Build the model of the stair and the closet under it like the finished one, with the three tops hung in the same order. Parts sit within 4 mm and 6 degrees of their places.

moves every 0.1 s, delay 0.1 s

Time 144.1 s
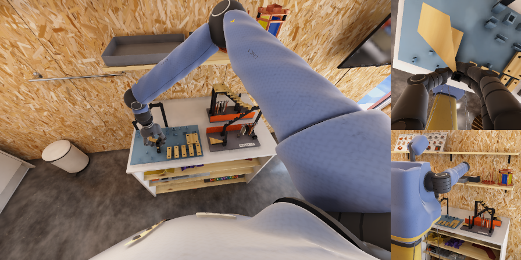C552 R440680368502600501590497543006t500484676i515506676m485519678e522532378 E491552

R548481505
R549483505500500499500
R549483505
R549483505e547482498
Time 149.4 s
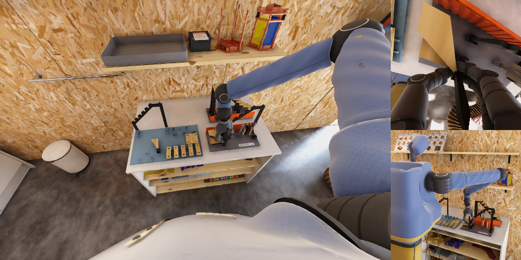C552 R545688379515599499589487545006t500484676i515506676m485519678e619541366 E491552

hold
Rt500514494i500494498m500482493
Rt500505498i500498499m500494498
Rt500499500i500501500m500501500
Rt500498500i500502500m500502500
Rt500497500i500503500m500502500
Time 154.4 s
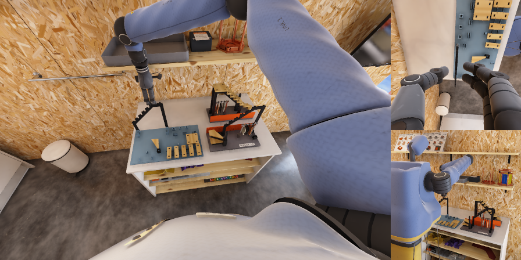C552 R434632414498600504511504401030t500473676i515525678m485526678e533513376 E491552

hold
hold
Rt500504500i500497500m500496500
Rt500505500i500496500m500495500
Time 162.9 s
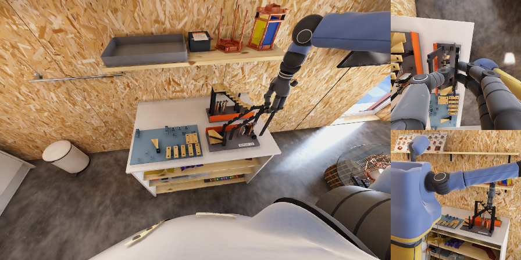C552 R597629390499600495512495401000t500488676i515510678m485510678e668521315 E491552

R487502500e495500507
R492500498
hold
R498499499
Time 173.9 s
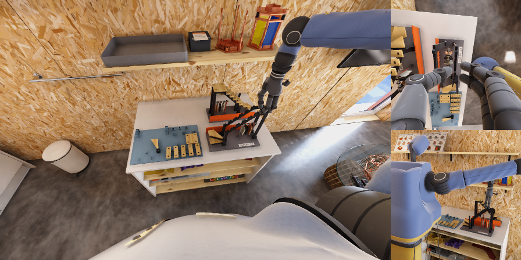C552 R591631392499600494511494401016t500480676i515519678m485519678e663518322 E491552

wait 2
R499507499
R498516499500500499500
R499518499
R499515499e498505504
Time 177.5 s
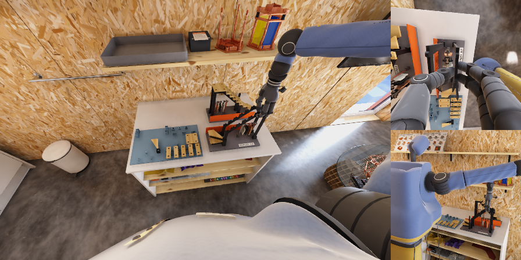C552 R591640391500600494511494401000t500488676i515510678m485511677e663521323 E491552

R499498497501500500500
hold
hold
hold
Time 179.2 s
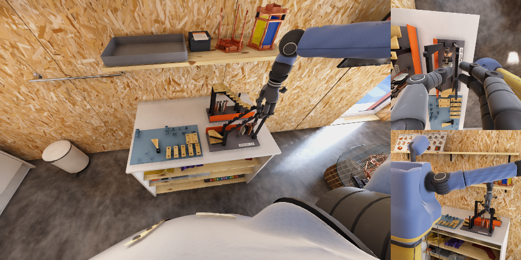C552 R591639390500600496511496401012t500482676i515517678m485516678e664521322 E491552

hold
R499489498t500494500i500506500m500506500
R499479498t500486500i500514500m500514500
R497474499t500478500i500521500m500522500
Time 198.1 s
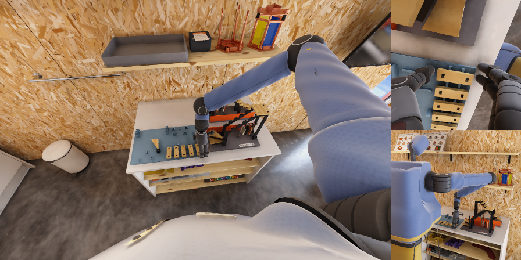C552 R506702371500600499525499403096t500440677i515559678m485559678e594554376 E491552

hold
Rm500485500
Rt500505500m500486499
Rt500509500m500484499
Rt500513499m500485498
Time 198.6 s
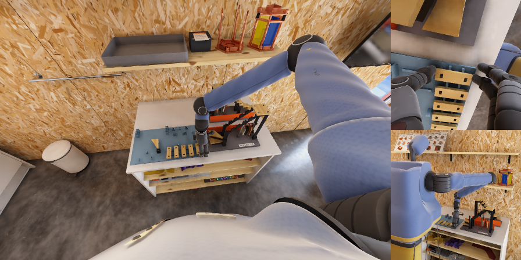C552 R506702371500600499525499403086t500444677i515559678m485547679e594554376 E491552

Rt500517498
Rt500520498
Rt500522497
hold
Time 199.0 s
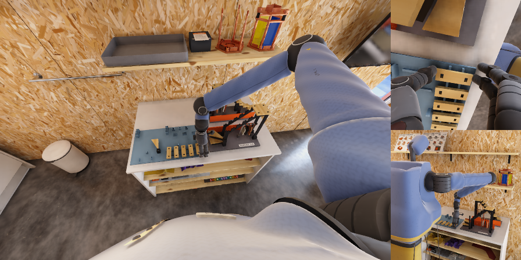C552 R506702371500600499525499403084t500447676i515559678m485549679e594553376 E491552

hold
R500487499
R502474501
R509463504e517474494
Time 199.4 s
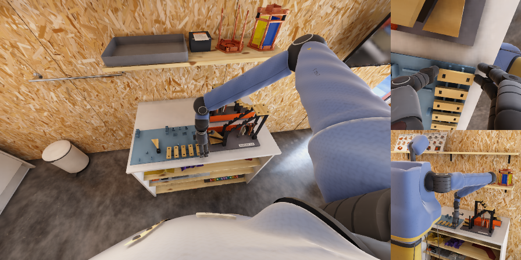C552 R506700371500600499525499403082t500451676i515559678m485553679e595552376 E491552

R517457508e523468491
R525455512e530466487
R528456514
R531462514
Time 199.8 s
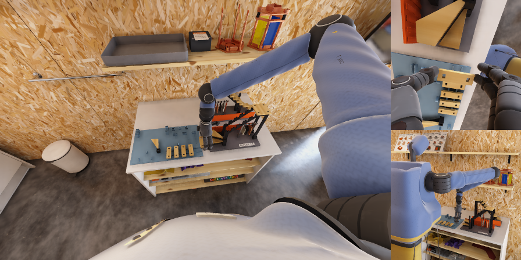C552 R513682375499600500525500403082t500451676i515559678m485553679e605538372 E491552

R533461517499500500500
R534464518
R535467519e532479478
R536471519e527481479
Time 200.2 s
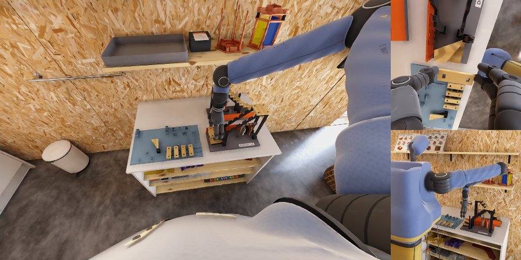C552 R528665382498600499525499403082t500451676i515559678m485553679e621528362 E491552

R536476518499500499500
R533485517
R527497514
R520508511
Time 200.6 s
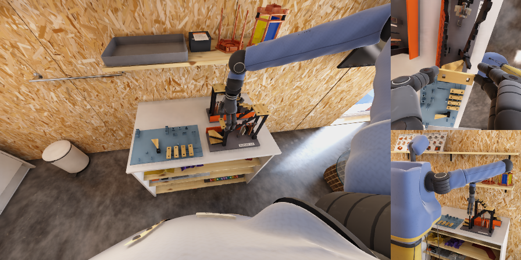C552 R544656391498600498525498403082t500451676i515559678m485553679e633521353 E491552

R514517507e508518498
R508521504e508528500
R504520501
R501514499
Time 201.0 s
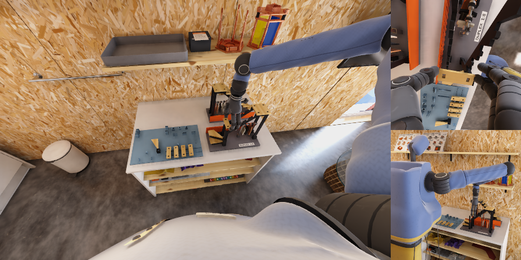C552 R552662395499600497525498403082t500451676i515559678m485553679e638528352 E491552

R499507498
hold
R499499499
hold
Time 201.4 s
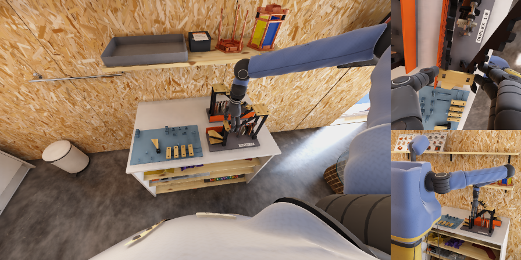C552 R552667394499600498525498403082t500451676i515559678m485553679e637532352 E491552

hold
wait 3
R500499498
R501501497
R502502497
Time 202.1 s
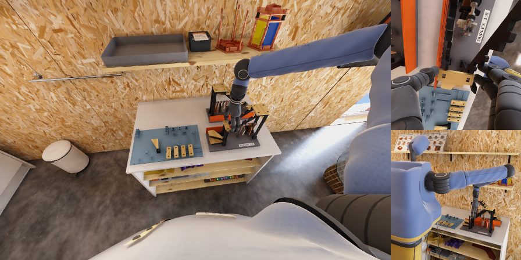C552 R552667394499600498525498403082t500451676i515559678m485553679e638532352 E491552

R502503497
R501503498
R499504499
R499504499
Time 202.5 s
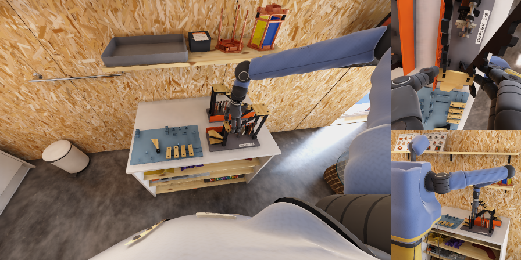C552 R553669394499600498525498403082t500451676i515559678m485553679e638533352 E491552

R499504498
hold
hold
hold
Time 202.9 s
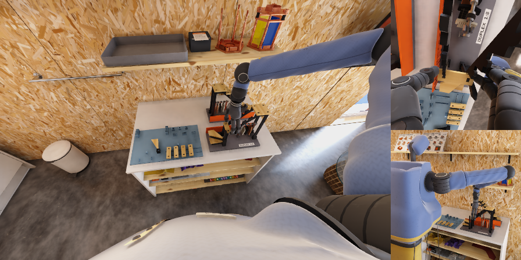C552 R553671394499600498525498403082t500451676i515559678m485553679e638534352 E491552

Rt500494500m500493500
Rt500480499m500511500
Rt500478498m500516499
Rt500481498
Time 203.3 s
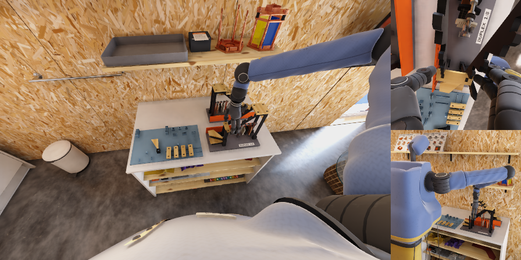C552 R553671394499600498525498403096t500439676i515559678m485556679e638534352 E491552

Rt500498500m500503499
Rt500507502m500496500
Rt500509502m500494500
Rt500506501
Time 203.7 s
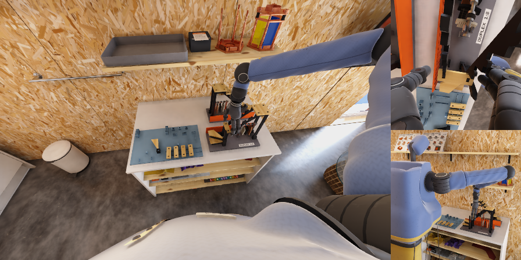C552 R553671394499600498525498403104t500434676i515559678m485563678e638534352 E491552

hold
hold
hold
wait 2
R498489499t500502500m500498500
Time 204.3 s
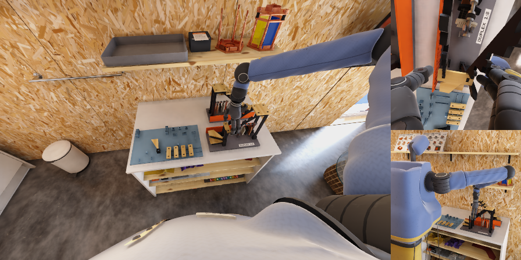C552 R553671394499600498525498403099t500438676i515559678m485561678e638534352 E491552

R497479497t500502501i500498500m500497501
R493477493t500501500i500500499m500499500
R487480488t500503500i500497500m500496500
R478487481t500501500i500501500m500500499e490493506
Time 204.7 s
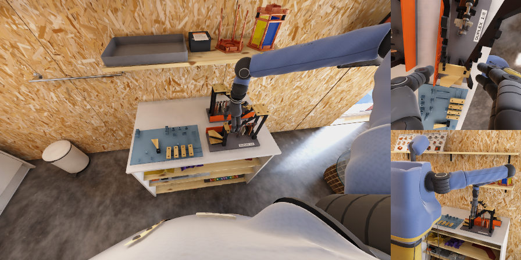C552 R551663392499600498525498403096t500440677i515558678m485559678e639531351 E491552

R471496475t500499500m500501500e484497511
R464505472t500499500e479504516
R460512471500500500500e472510520
R458518473e469514522
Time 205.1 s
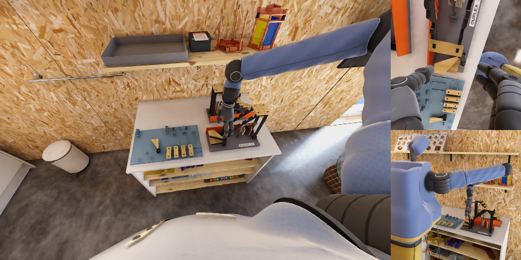C552 R537664381499600498525498403096t500440677i515558678m485559678e632529356 E491552

R456521476501500500500e463517524
R456523479e462520523
R456525482e459521522
R456527487
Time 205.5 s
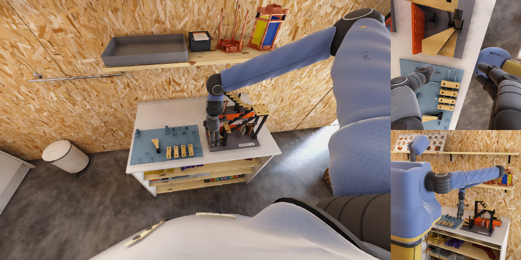C552 R518673372500600499525499403096t500440676i515558678m485559678e615535367 E491552

R457528491
R460530494
R464529497
R474525499e475522507
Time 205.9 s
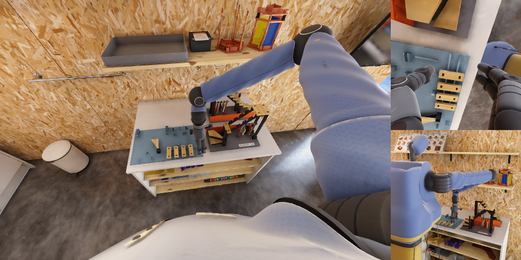C552 R500687369500600499525499403096t500440676i515558678m485559678e595547376 E491552

R484519500501500501500
R492512500
R497506500
hold
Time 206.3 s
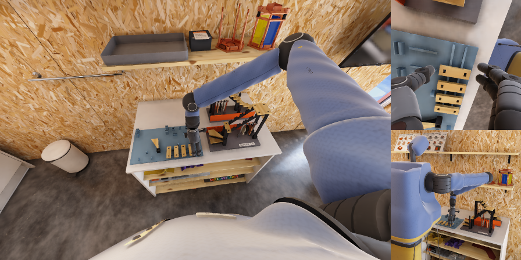C552 R494694369500600499525499403096t500440676i515558678m485559678e586553378 E491552

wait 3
R499499499
hold
hold
R499505499
R500510499
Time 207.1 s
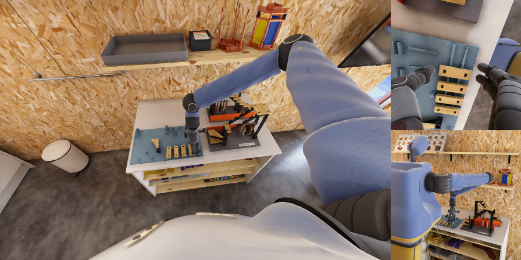C552 R494695369499600499525499403096t500440676i515558678m485559678e586554378 E491552

R500511499
R499508499
R499505499
R500503499
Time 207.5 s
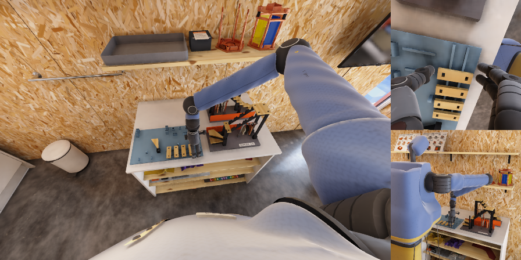C552 R494700369499600499525499403096t500440676i515558678m485559678e585557378 E491552

hold
hold
hold
R499499499t500508500m500484500
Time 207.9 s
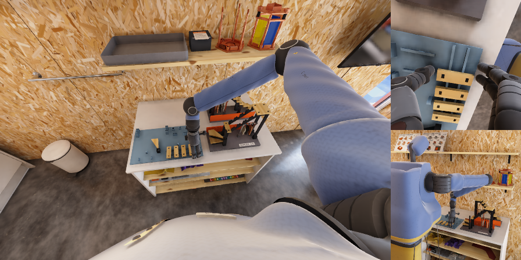C552 R494701369499600499525499403096t500440676i515558678m485559678e586558378 E491552

hold
Rm500485500
Rt500505500m500486500
Rt500509500m500485499
Rt500513499
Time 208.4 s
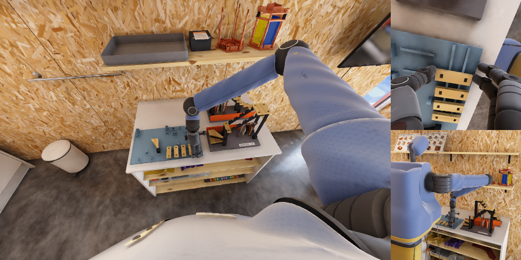C552 R494701369499600499525499403086t500444677i515558678m485547679e586558378 E491552

Rt500517499
Rt500519498m500486498
Rt500521498
hold
hold
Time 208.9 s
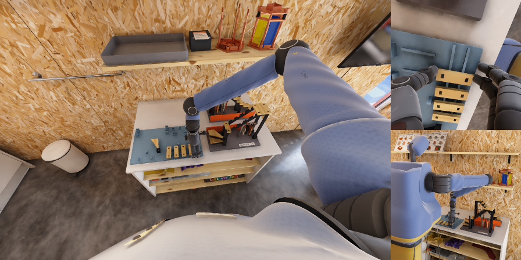C552 R494701369499600499525499403083t500449677i515558678m485550679e586558378 E491552

hold
R501489500
R504479501
R512470504
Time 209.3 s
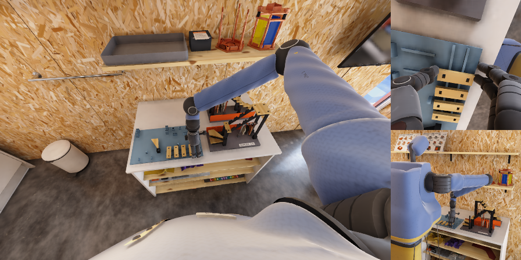C552 R494699369499600499525499403082t500451677i515558678m485553679e586557378 E491552

R520465508
R527463511e533471490
R532464513e534469488
R533465513
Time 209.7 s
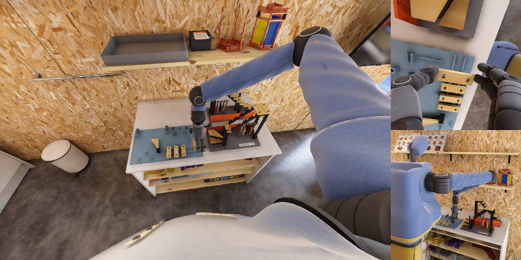C552 R503684373499600500525500403082t500451677i515558678m485553679e597546375 E491552

R534466514
R536470514
R536469515
R537470515e536481478
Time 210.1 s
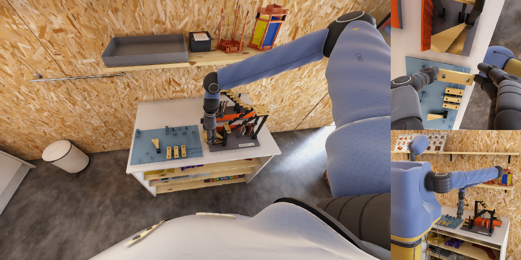C552 R519672379499600500525500403082t500451677i515558678m485553679e614536368 E491552

R538472515499500499500e533482478
R539473515e533486477
R539475515e532489477
R540482514e529494478
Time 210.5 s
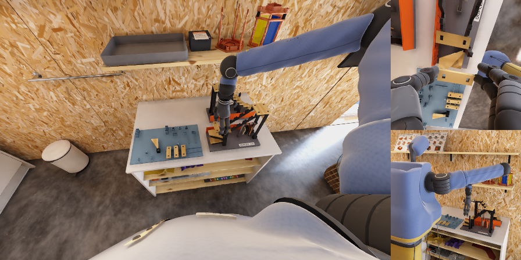C552 R536658386499600499525499403082t500451677i515558678m485553679e630527357 E491552

R538488514e526498480
R533497512e521502484
R526504509e514503489
R518509505e510507493
